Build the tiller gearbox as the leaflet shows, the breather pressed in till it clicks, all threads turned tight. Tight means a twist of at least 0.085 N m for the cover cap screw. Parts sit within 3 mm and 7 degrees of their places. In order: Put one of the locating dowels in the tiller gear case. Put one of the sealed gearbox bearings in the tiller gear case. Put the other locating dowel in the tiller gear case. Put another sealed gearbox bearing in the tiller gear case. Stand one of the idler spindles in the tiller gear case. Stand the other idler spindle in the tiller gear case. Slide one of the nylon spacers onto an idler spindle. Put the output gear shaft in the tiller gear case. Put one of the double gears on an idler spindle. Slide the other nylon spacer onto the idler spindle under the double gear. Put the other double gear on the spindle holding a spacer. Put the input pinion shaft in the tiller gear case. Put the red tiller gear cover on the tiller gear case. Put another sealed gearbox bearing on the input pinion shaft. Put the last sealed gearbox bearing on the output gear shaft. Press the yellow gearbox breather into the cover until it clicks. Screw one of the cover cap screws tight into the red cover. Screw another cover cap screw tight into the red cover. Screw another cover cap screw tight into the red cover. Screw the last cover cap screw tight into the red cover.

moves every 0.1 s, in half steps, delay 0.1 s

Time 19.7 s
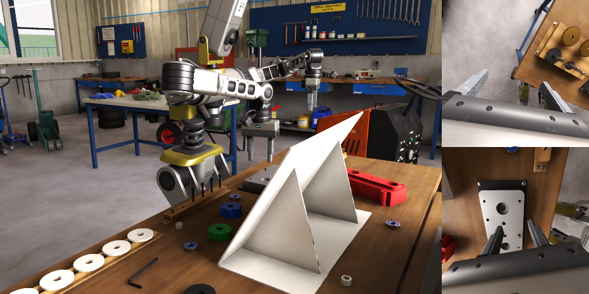C515 R529586522501600500409501542052e465520485 L599562637500600499463500407110e577523704

R451502400499518502500
R451500398500518500500
R451500398500518500500
R451500398497518501500
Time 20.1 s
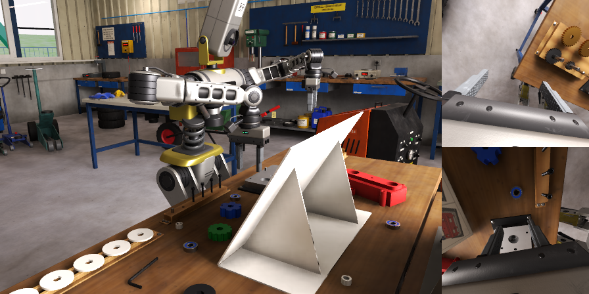C515 R519587500501600501416500553052e446525487 L599562637500600499463499407110e577524704

R451500398497518501500
R451502398499518502500
R451502398499516502500
R453502399498516499500
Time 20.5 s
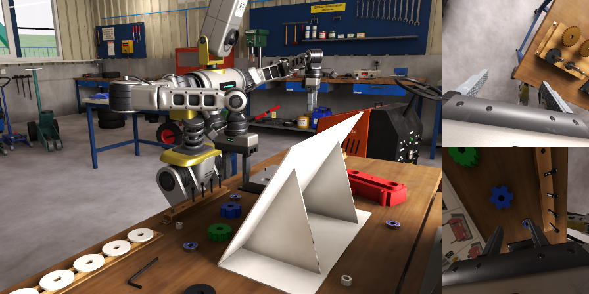C515 R508587478500600501423499564052e436530490 L599562637500600499463500407110e577524704

R453500399498518499500
R451500398499518502500
R451500398499518502500
R453500399498518499500e512492496
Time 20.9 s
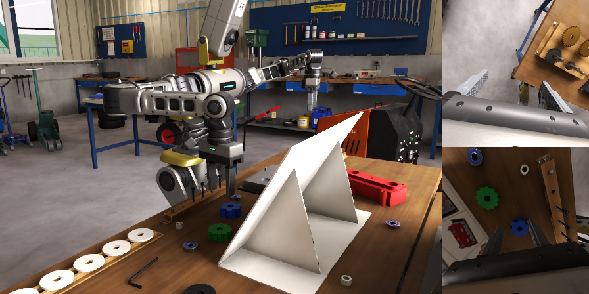C515 R498587456500600501432499573052e435531490 L599562637500600500463500407110e577524704

R453500399498518499500e521486495
R455504399497518501500
R458518409497516501500
R466532422498512499500
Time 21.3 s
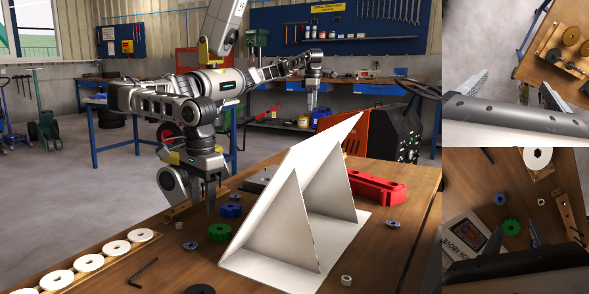C515 R487588435500600501443499582052e441528488 L599562637500600500463500407110e577523704

R479542452498508499500
R495542479
R502530494
R503516499
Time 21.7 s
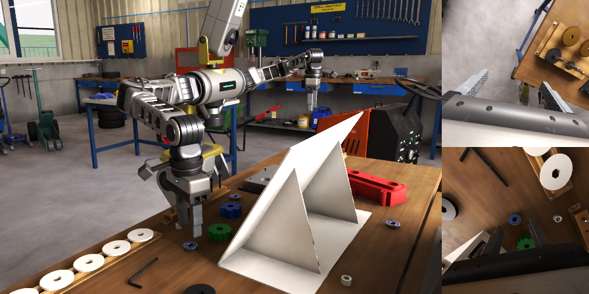C515 R483596426500600501447500585052e446529486 L599562637500600500463500407110e577523704

R502506501
hold
hold
hold
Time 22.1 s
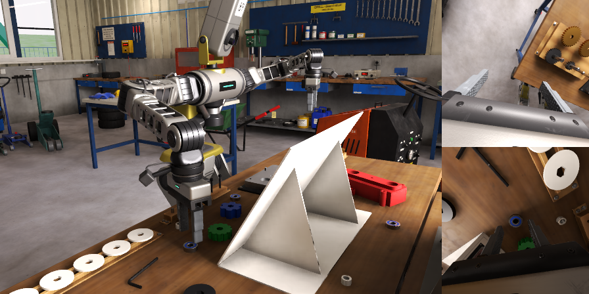C515 R484597426500600500447500585052e446530486 L599562637500600500463500407110e577523704

hold
R499512502
R497526501499500502500
R497532501
R500528500
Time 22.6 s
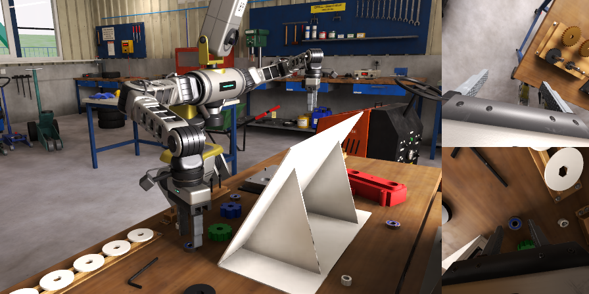C515 R483602426499600500447500585052e446531486 L599562637500600500463500407110e577523704

R500518500
R500510500
hold
hold
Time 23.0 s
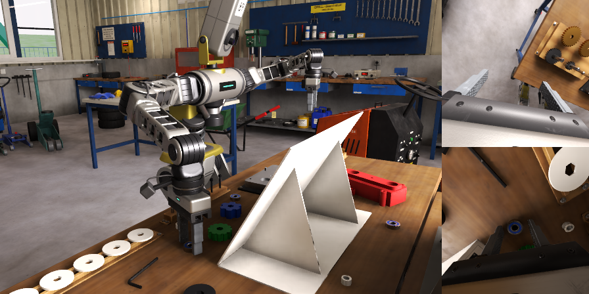C515 R483604427500600500447500585052e447531486 L599562637500600500463500407110e577523704

R501500498500500500460
R500500500500500500460
R500500500500500500460
R500500500500500500490
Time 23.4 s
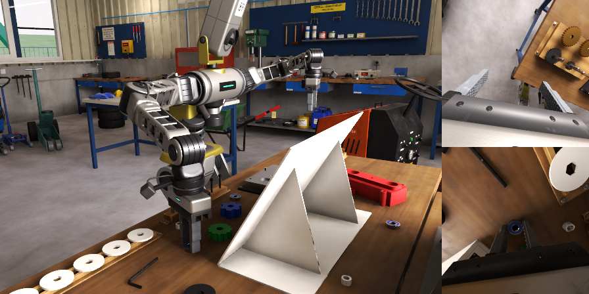C515 R483604426500600500447500585031e447531486 L599562637500600500463500407110e577523704

R500500500500500500490
R500500500500500500490
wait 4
R500480500
R504460506
R517446529
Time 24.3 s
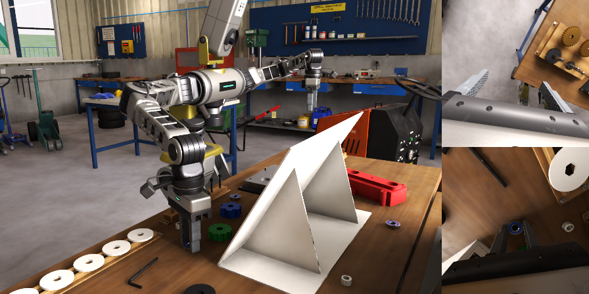C515 R483602426500600500447500585031e446530486 L599562637500600500463500407110e577523704

R532444554
R545460576
R553482589
R556492594
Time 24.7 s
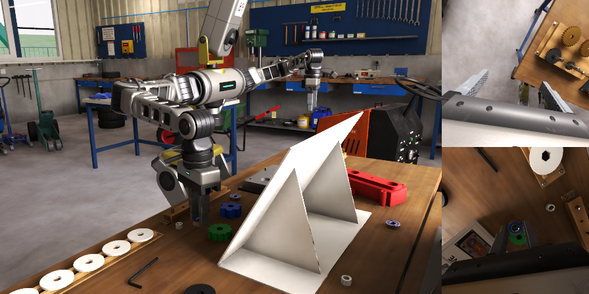C515 R491592439499600499447500585031e438530489 L599562637500600500463500407110e577523704

R557494597
R557494597
R558494595e511490498
R558494595e519486494
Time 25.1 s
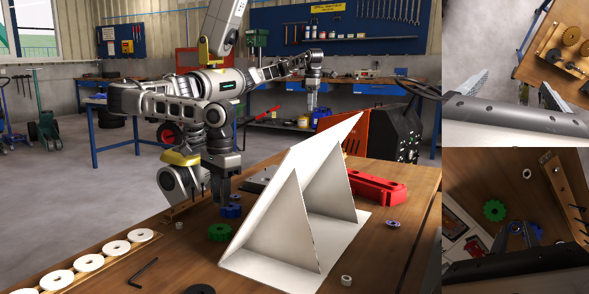C515 R504590462499600499447500585031e438529489 L599562637500600500463500407110e577523704

R559494597e529482491
R557496597
R558494595
R558494595
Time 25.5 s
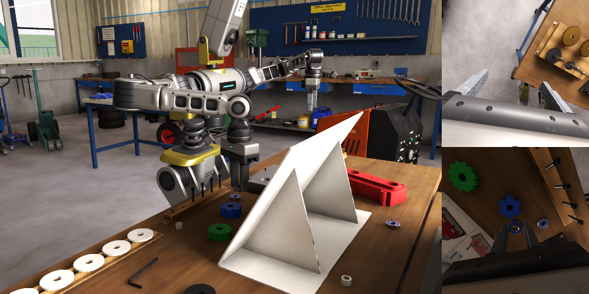C515 R515589480499600499447500585031e446526487 L599562637500600500463500407110e577523704

R558494595
R555494596
R556494594e576472495
R558492595
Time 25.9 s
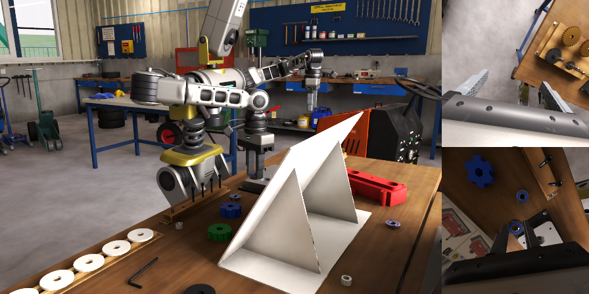C515 R527588501499600500447500585031e461521485 L599562637500600500463500407110e577523704

R558492595
R558494595
R558494595
R556494594
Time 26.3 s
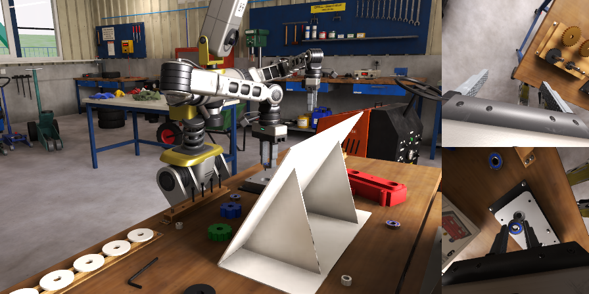C515 R540587521499600499447500585031e481517487 L599562637500600500463500407110e578523704

R556496592e596482534
R551512584
R543530570
R525540543
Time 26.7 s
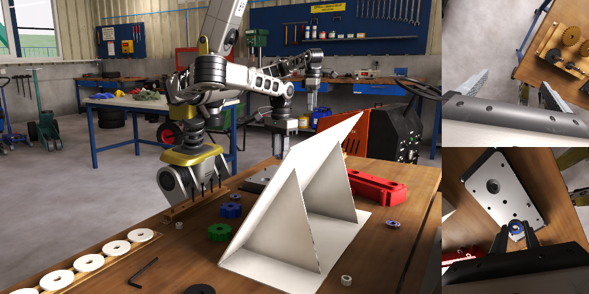C515 R551588540499600500447500585031e501515495 L599562637500600500463500407110e577523704

R509540516
R502528501
R498514499
R500504500
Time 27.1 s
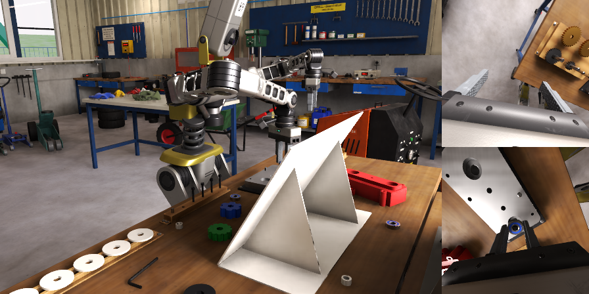C515 R553595544499600500447500585031e504519496 L599562637500600500463500407110e577523704

hold
hold
hold
hold
R502504501505500491500
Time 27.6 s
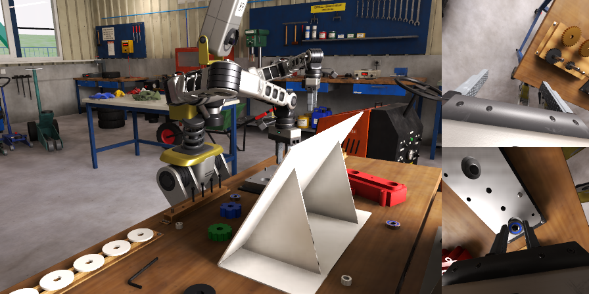C515 R553595544500600500447500585031e504519496 L599562637500600500463500407110e577523704

R503510499510500484500
R501512498509500486500
R500510500505500491500
R502508501
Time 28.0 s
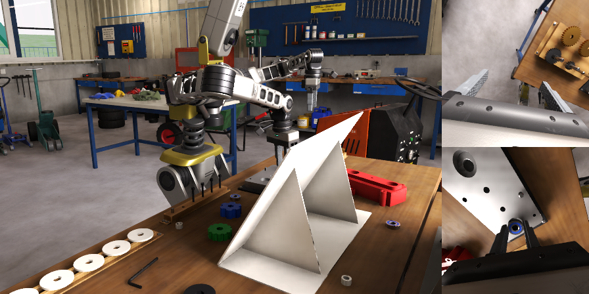C515 R554598544509599506447500585031e499521493 L599562637500600500463500407110e577523704

R500506500
R498504499
R496504499
R495504496
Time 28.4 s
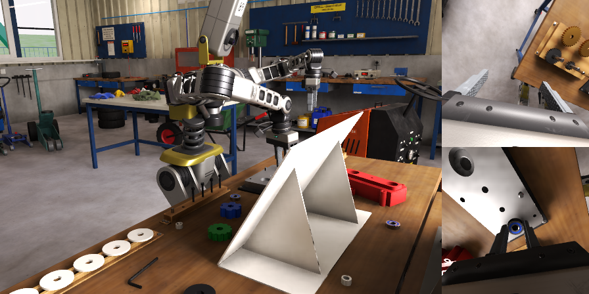C515 R554598544509599506447500585031e499522493 L599562637500600500463500407110e577523704

R495504496499500502500
R497504497495500507500
R499502497494500511500
R501502498492502512500
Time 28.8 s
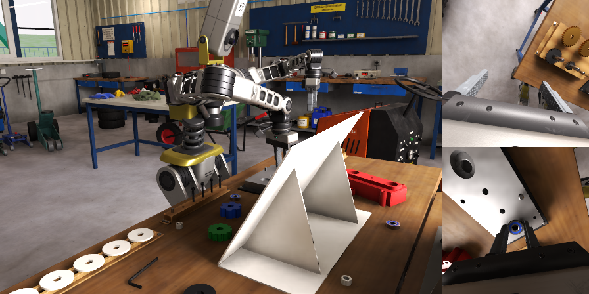C515 R553599544505600504447500585031e501521494 L599562637500600500463500407110e577523704

R500502500492500512500
R500502500
hold
hold
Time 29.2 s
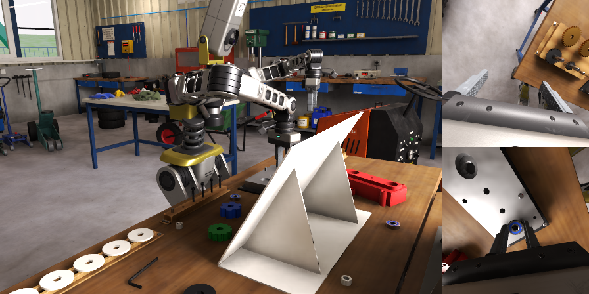C515 R553599544500600500447500585031e504521496 L599562637500600500463500407110e577523704

R500502500500500500511
hold
hold
hold
hold
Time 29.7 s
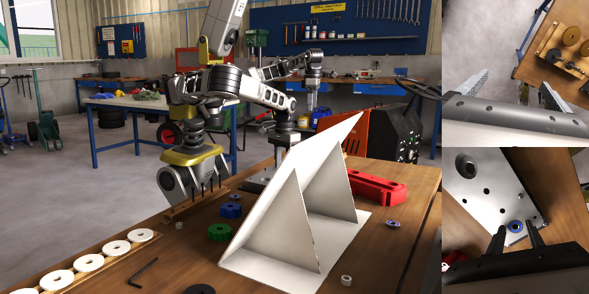C515 R553599544500600500447500585042e504521496 L599562637500600500463500407110e577523704

hold
R499482497
R493464491500500500484e484474497
R470454470
R444458448
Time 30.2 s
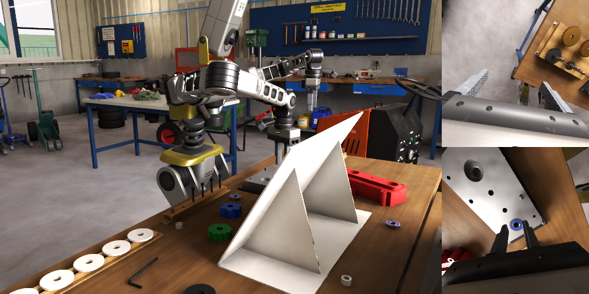C515 R550593541500600500447500585026e499517494 L599562637500600500463499407110e577523704

R429472432
R420486427
R419492424
R419494424e381512483
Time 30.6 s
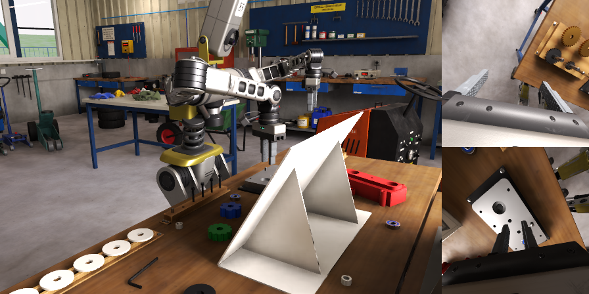C515 R534588525501600500447500585026e475518486 L599562637500600499463499407110e577523704

R420492425
R419492424
R419494423
R419494423
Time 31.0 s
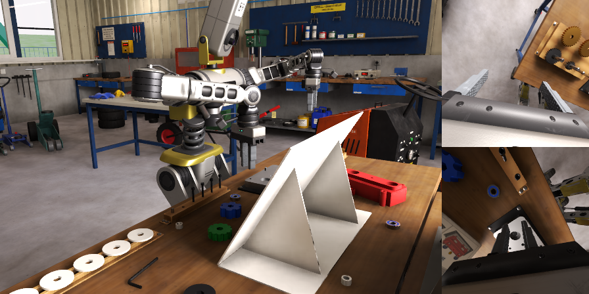C515 R515587507501600501447500585026e448524486 L599562637500600499463499407110e577523704

R419492424
R419492423
R419494423
R419492423
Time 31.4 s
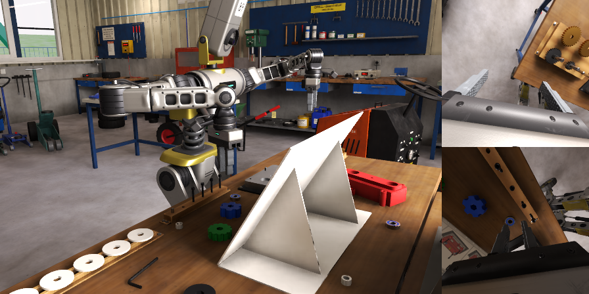C515 R499585493501600501447500585026e427534494 L599562637500600499463499407110e577523704

R420492421e445540542
R420492421e454538539
R419492423e465530534
R419496423e470522530
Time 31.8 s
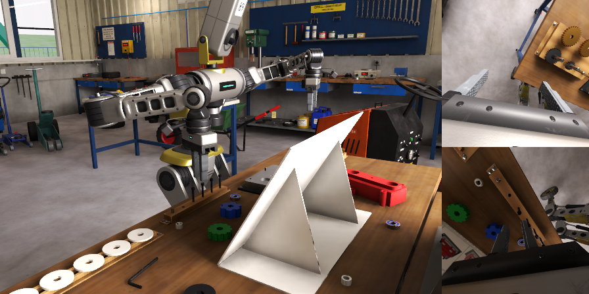C515 R482584477501600501447500585026e416541503 L599562637500600500463500407110e577523704

R425512429e476516525
R439528440e483510519
R463538461e490506511
R484540484
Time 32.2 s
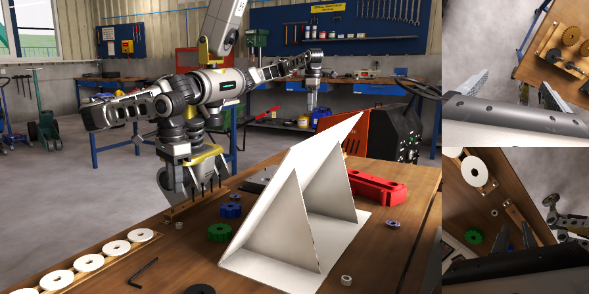C515 R469589465501600501447500585026e412544507 L599562637500600500463500407110e577523704

R498528495
R501514498497502501500
hold
hold
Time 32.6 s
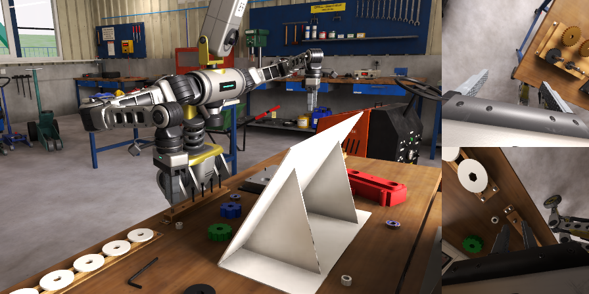C515 R469593464500600500447500585026e412544508 L599562637500600500463500407110e577523704

R500500500
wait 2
R500514500
R498528499502498501500
R498534499
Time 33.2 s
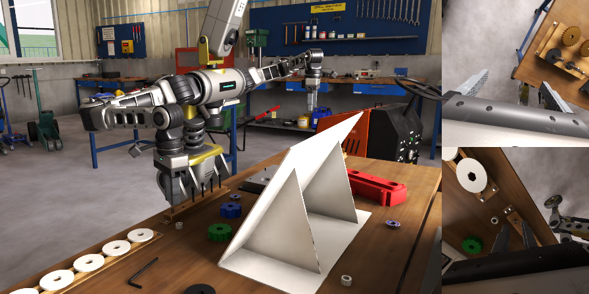C515 R469596464500600500447500585026e412544508 L599562637500600500463500407110e577523704

R500532500
R500522500
R500510500
hold
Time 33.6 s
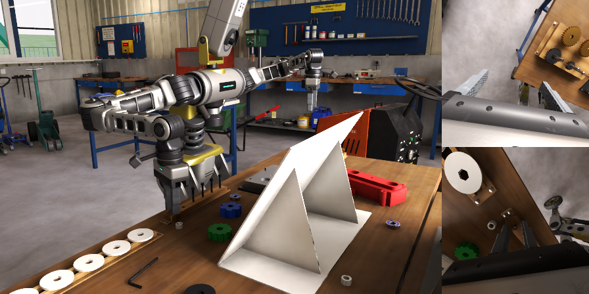C515 R469600464499600500447500585026e412543508 L599562637500600500463500407110e577523704

hold
R500500500500500500474
hold
hold
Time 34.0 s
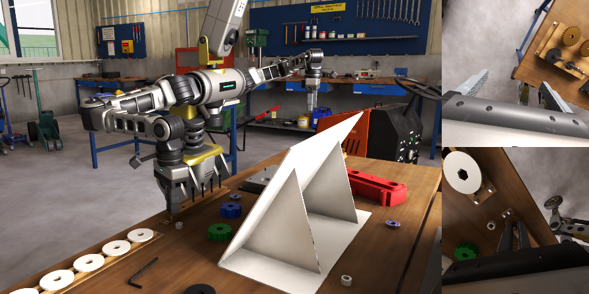C515 R469600464499600500447500585007e412543508 L599562637500600500463500407110e577523704

hold
hold
hold
R500482500e499510504
R503462503
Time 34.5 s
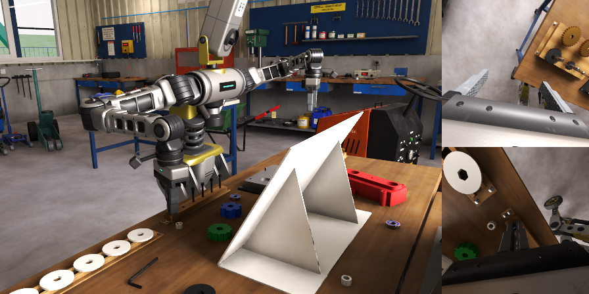C515 R469599464499600500447499585007e412544508 L599562637500600500463500407110e577523704

R519440513
R537432526
R562450541500500500500
R581476554
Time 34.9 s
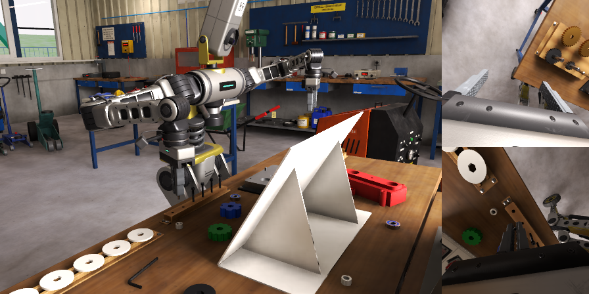C515 R477587469500600500447500585007e415542505 L599562637500600500463500407110e577523704

R589492561
R591494562
R589494561
R589494561
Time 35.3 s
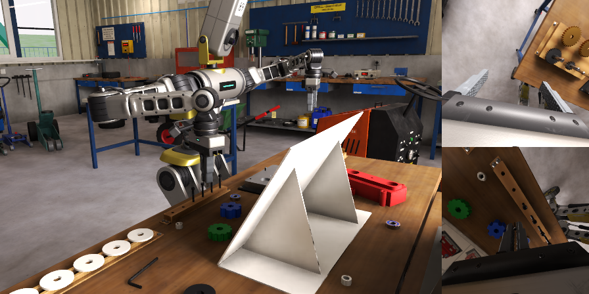C515 R496585483499600500447500585007e425534495 L599562637500600500463500407110e577523704

R591494560
R591494562e587454463
R591494562e590452468
R589492559e602452477
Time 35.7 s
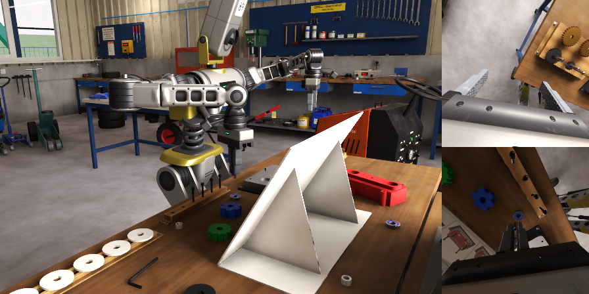C515 R515584496499600500447500585007e444525487 L599562637500600500463500407110e577523704

R589494559e605456484
R591494560
R591494562
R587496559
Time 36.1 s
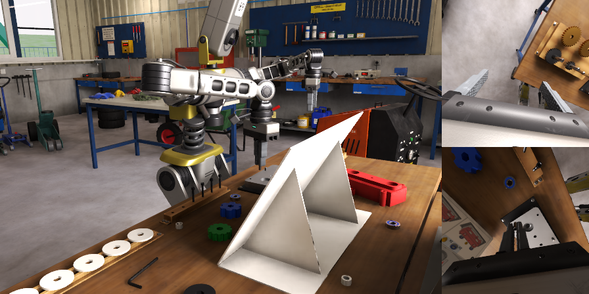C515 R534583509499600500447500585007e468516485 L599562637500600500463500407110e577523704

R579514553
R565532544e583496517
R537542526
R514538507
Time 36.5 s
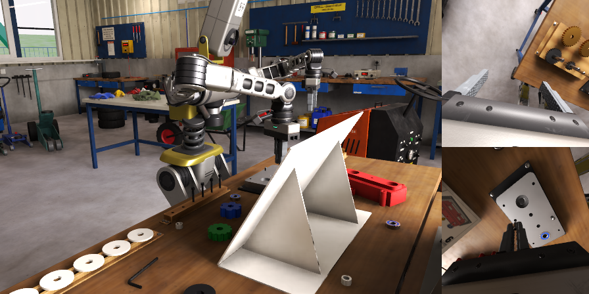C515 R548588519499600500447500585007e485515488 L599562637500600500463500407110e577523704

R503526499
R500514500
R498506499
hold
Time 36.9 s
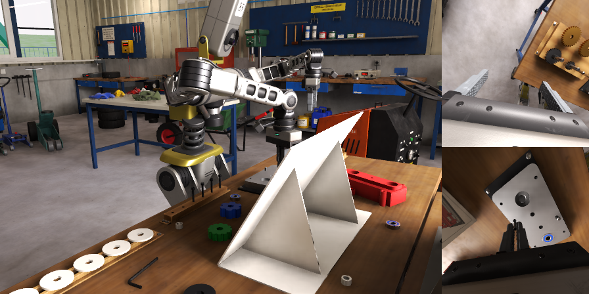C515 R548592519500600500447500585007e486517488 L599562637500600500463500407110e577523704

hold
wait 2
R501506498
R501512496
R501514498
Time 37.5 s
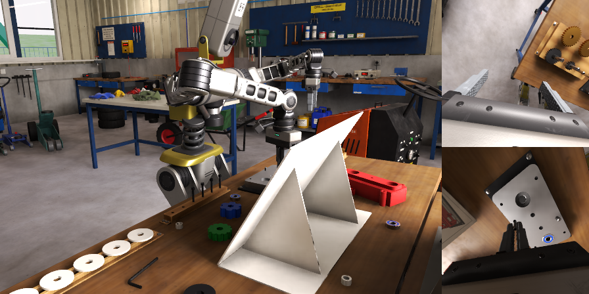C515 R548593518500600500447500585007e486518488 L599562637500600500463500407110e577523704

R500510500
R500508500500506500500
R502508501500512500500
R502506501500522500500
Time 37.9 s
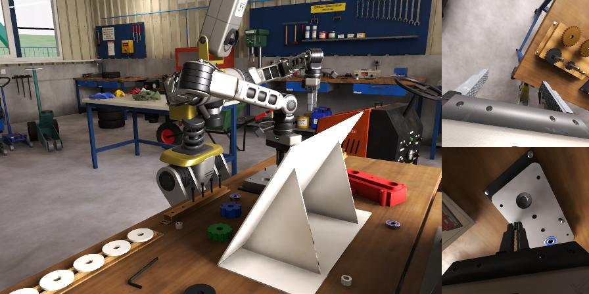C515 R548595518500600500449500586007e486519488 L599562637500600500463500407110e577523704

R500506500500528500500
R500506500498532499500
R500506500498532499500
R500510500500524500500
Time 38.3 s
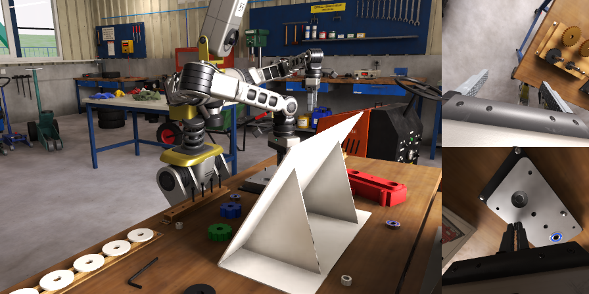C515 R548596518500600499469501595007e487519488 L599562637500600500463500407110e577523704

R500512500500516500500
R500510500500508500500
R500506500
hold
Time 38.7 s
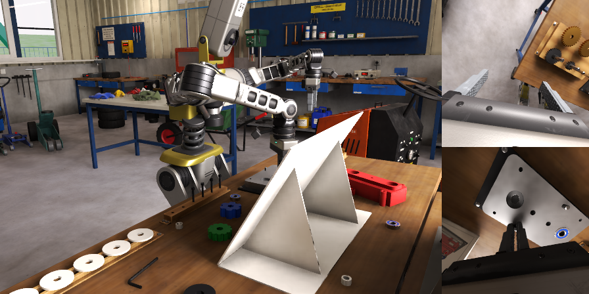C515 R548598518500600500479500598007e487520488 L599562637500600500463500407110e577523704

R500502500
hold
hold
R500502500500500500513
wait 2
